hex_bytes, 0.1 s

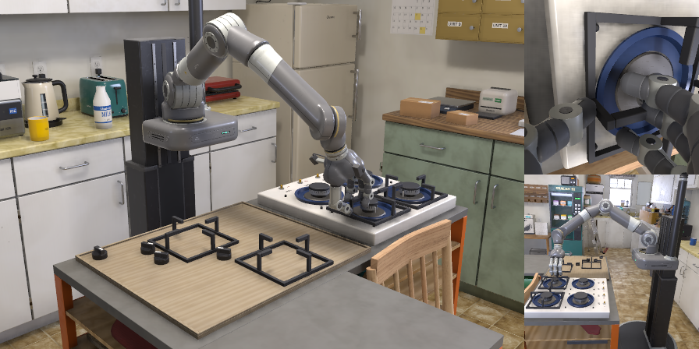R 255 554 1520, 32 89 32, 65 -45 61, 41, tips 0 -26 175, 30 16 175, 0 38 180, -30 16 175. Base. Camera 645, 0 30 96, 100 0 0

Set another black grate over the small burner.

7FE7EE820800800800D3A800800800800800800800800800800800800800800800
